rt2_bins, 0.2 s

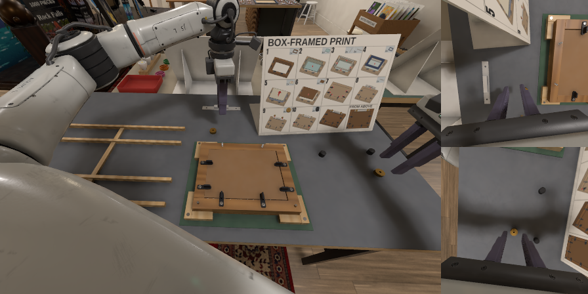R 566 -276 61, 0 0 -100, 91 41 0, 40. L 555 231 82, -1 -1 -100, -84 -54 2, 30. Base. Camera 139 34 421, 58 28 -77, 44 -90 0

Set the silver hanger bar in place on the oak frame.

0 128 128 128 128 128 128 175 159 148 128 128 128 108 195 128 128 128
